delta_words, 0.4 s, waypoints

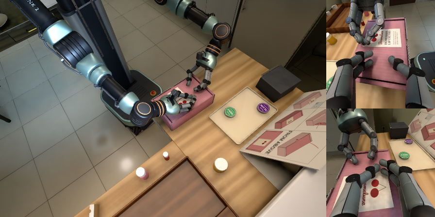R 45 628 393, 76 43 48, 53 0 -85, 0, tips 0 -10 146, 12 5 147, -12 7 147. L 61 639 465, -52 60 -61, -64 19 74, 33, tips 0 26 145, 12 -25 146, -12 -25 146. Base. Camera 731, -10 87 49, 99 11 0

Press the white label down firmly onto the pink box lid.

R left 14 down 12 near 11 tipaway 0t500520490i500485493m500485493 L down 7 away 1 tipaway 0 open 1t500500501i500501500m500500500 B500500500
